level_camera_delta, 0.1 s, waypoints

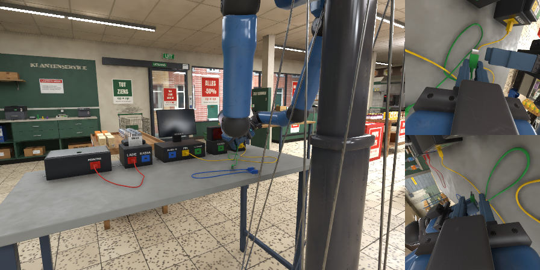R 192 224 1234, -70 59 -41, 51 81 30, 28. L 178 242 1190, 30 77 56, 71 -57 41, 16. Base. Camera 320, 0 15 99, 100 1 0

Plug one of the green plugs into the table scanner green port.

R534497504512483483500 L494505513494500511484 B500500500
